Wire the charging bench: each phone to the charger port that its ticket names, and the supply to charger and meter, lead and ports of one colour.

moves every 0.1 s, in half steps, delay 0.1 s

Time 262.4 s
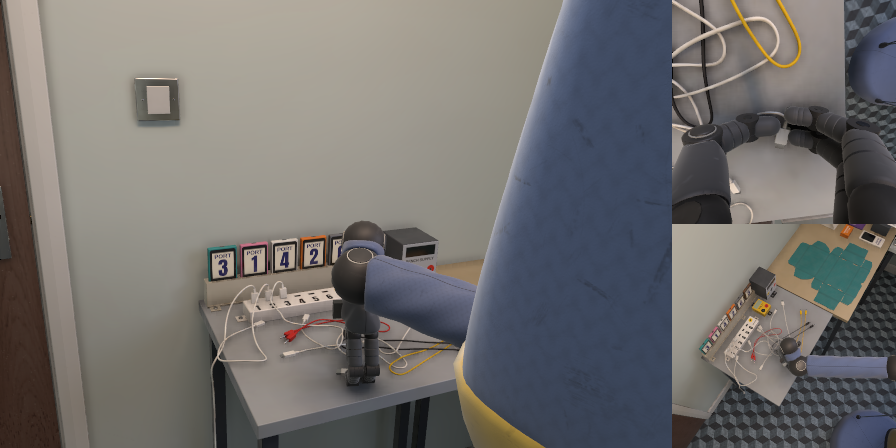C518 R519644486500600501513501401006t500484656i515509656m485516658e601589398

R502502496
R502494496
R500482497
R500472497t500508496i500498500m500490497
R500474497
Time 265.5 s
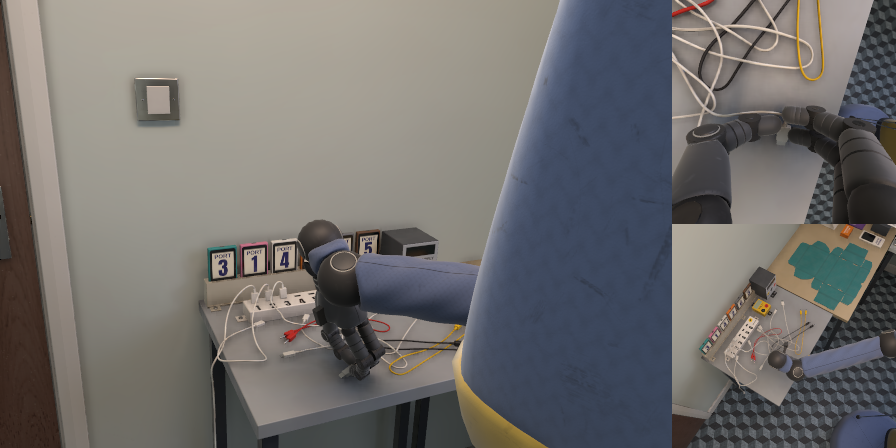C518 R519640486528596509558491419003t500486660i515507658m485516662e610579422

Rt500500498i500507501m500498497
Rt500494499i500512502m500503498
Rt500494500i500511502
Rt500494500m500504499
Rt500498500m500502500
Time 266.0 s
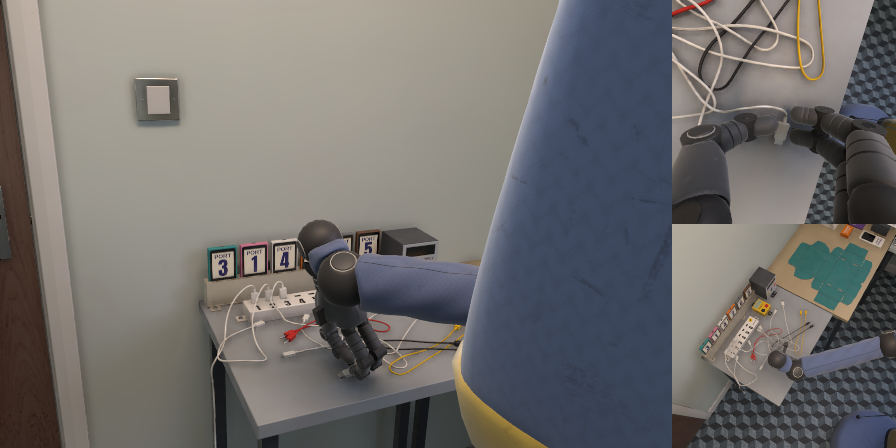C518 R519640486528596509558491419017t500479659i515519660m485519660e610579422

Ri500501500
hold
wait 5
R502502496497512517500t500498500i500502500m500502500
R504506495494524533500
R507510493492530540500
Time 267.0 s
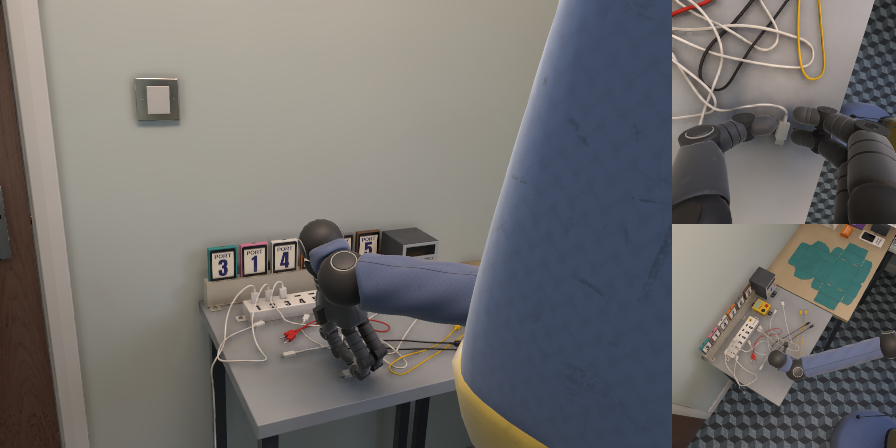C518 R519641486521598506554494416019t500479659i515520660m485520660e609584413

R508510494494528536500
R507512495496518522500e461524427
R503508498500508507500e481506480
Re495498506
hold
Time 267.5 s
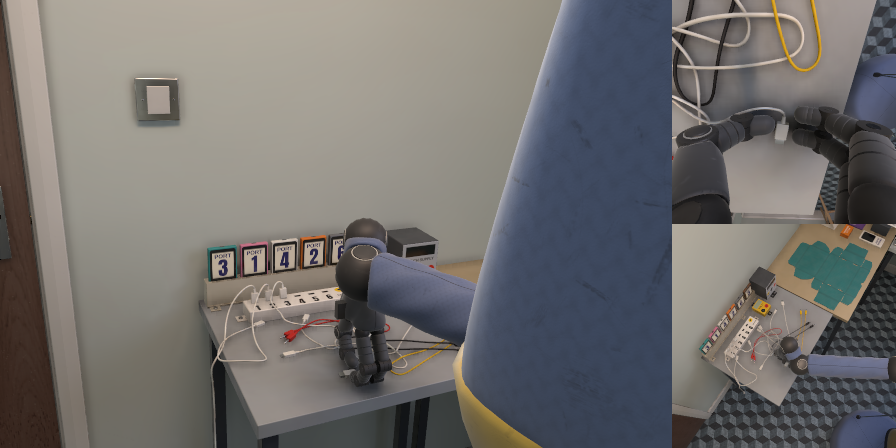C518 R519643486500600500540500408021t500478659i515521660m485521660e602589397

hold
hold
hold
hold
R500498497
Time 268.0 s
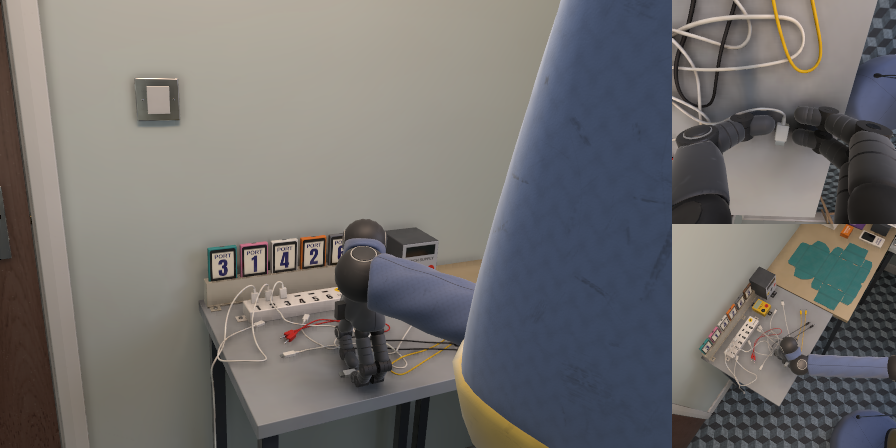C518 R520643486500600500540500408021t500478658i515521660m485521660e602589397

R500502497
R500506497
R500510497
Rt500505500i500496500m500496500
Rt500505501i500496501m500496501
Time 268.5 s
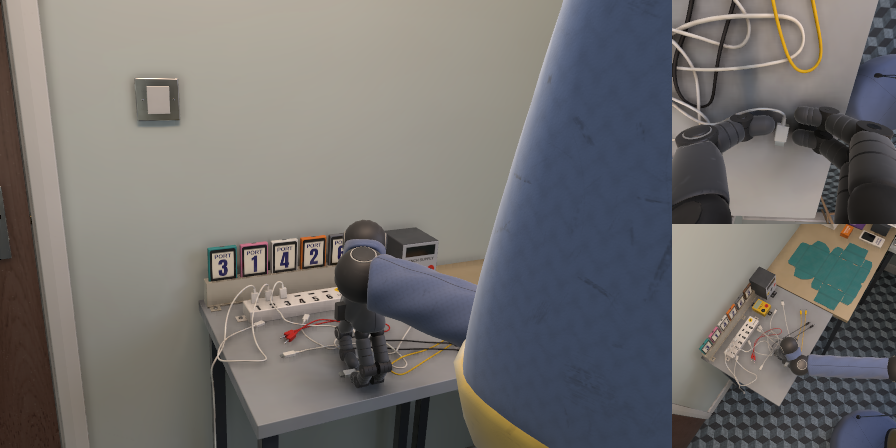C518 R520644486500600500540500408020t500478658i515521659m485521659e601589397

hold
Rt500503501i500496501m500496501
Rt500499500i500499500m500499500
Rt500503498i500497499m500496499
Rt500507496i500494497m500494497
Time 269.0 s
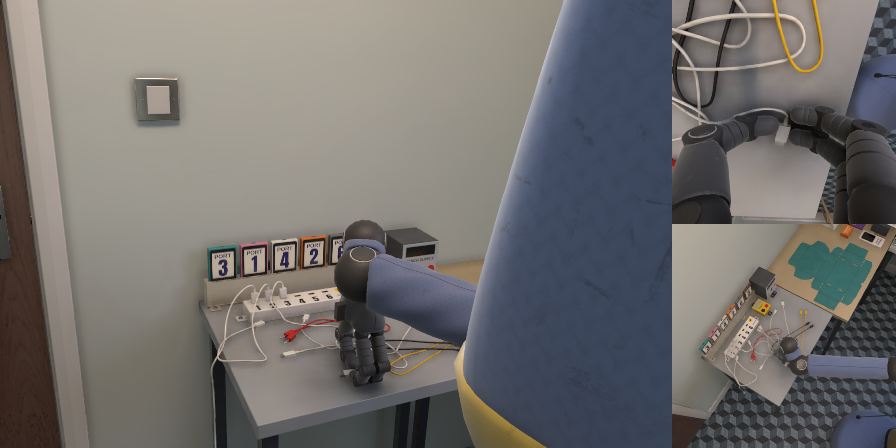C518 R519644486500600500540500408011t500482657i515516659m485516659e601589397

Rt500508497m500494498
hold
Ri500497499m500493498
R499508496t500507497
hold
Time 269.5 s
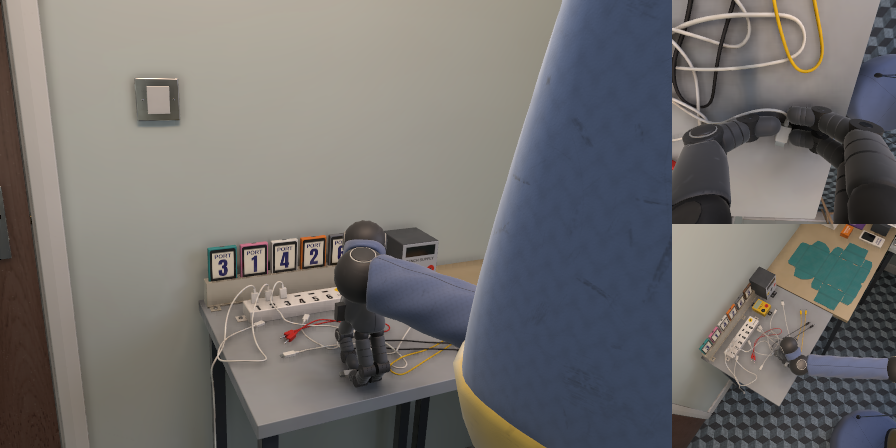C518 R519644486500600500540500408007t500485656i515512657m485517658e601590396

hold
R499508496500500500500
hold
hold
R499504496
R500496497
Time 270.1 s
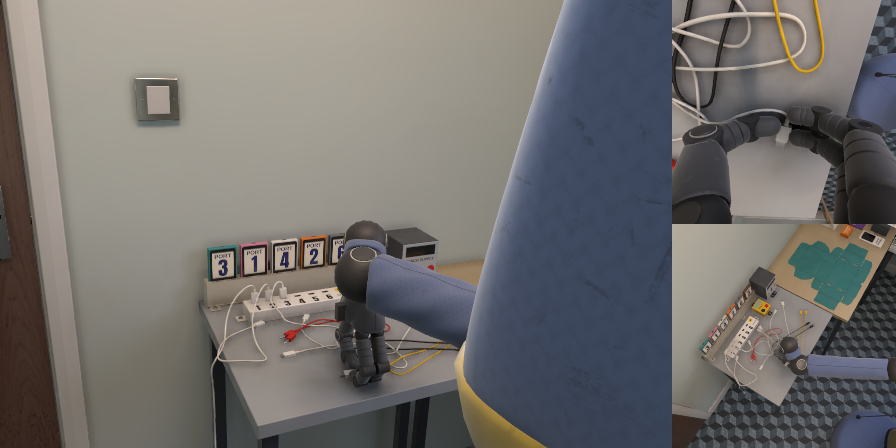C518 R519644486499600500540500408007t500485656i515512657m485517658e601590396

R503482500502496499500
R509466509502492499500t500507497i500496499m500491498
R515456528501484502500
R518454549501476504500t500508496
R511466573502470506500i500495499
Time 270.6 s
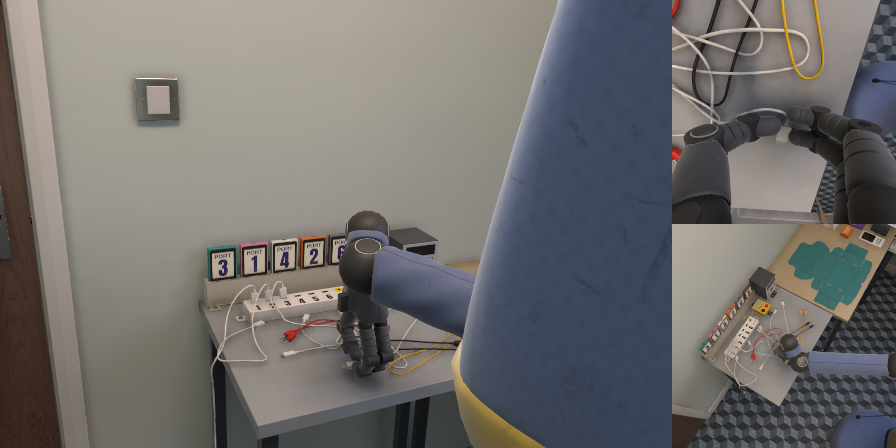C518 R522638490499600501548501412007t500485658i515512658m485516660e603588400

R503476594505468507500i500495498m500491496
R485484606511472505500t500509496m500490496
R474486612515476504500
R464486609521476502500
R464484602527472500500
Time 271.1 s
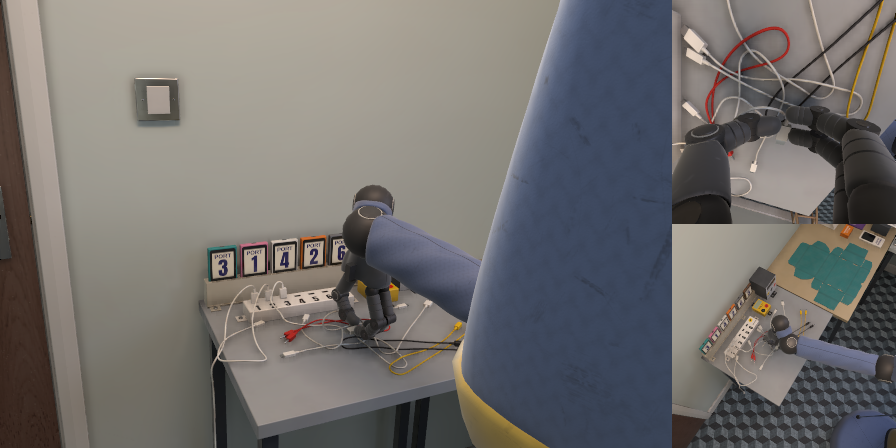C518 R519633517494600506568509427006t500485658i515511659m485516660e583585407

R466482583537466501500
R468482565548458502500
R468482545561450503500e446524389
R470480531570446502500e457528364
R473482521578446499500e484528367
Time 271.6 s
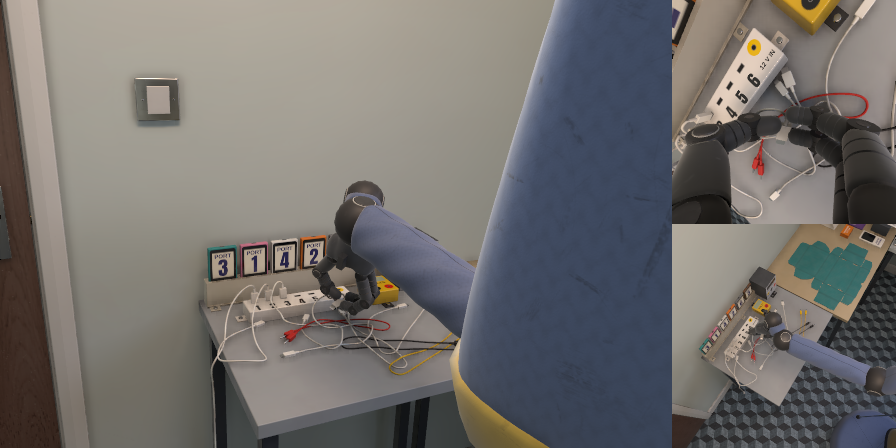C518 R511629536484591539588531465006t500485659i515511659m485516661e569587390

R472482520581452496500e521524392
R468486520582456491500
R461488521582460488500
R453494521583464482500
R450496519583468478500
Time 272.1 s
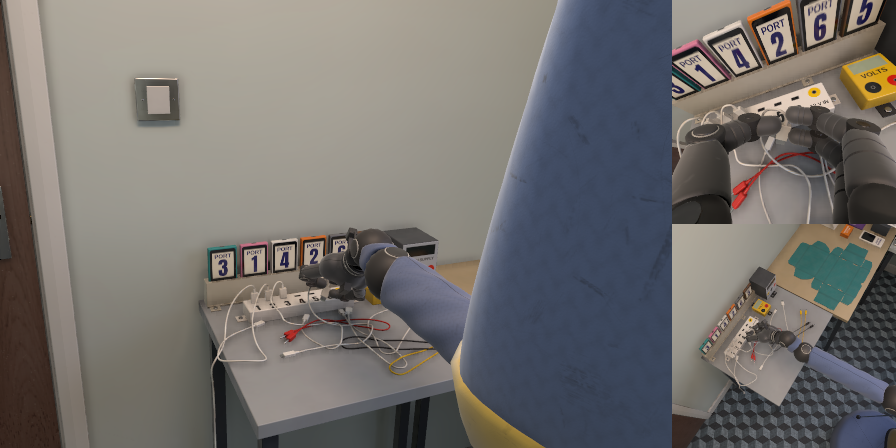C518 R502625544466552579594524524006t500485659i515511659m485516661e582592375

R448498520579474473500
R451502518571482476500
R457504516557490484500
R467508512542494490500
R477504506525496497500
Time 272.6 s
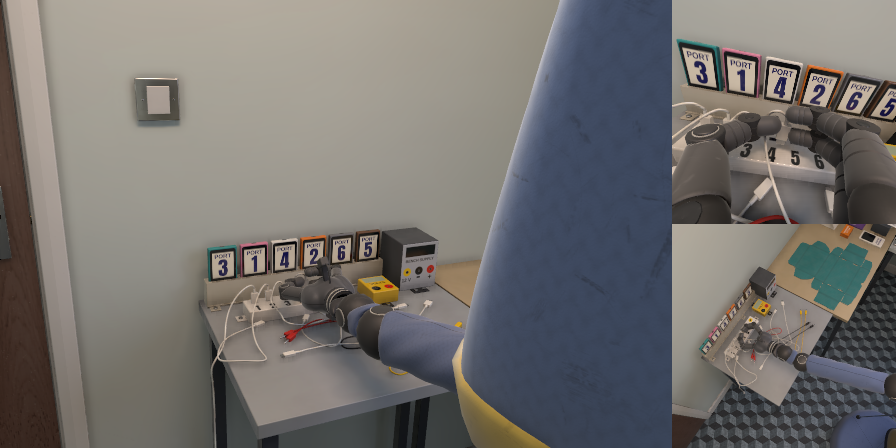C518 R489625550458508590589484543006t500485659i515511659m485516661e587591386

R487502502513498501500
hold
hold
hold
hold
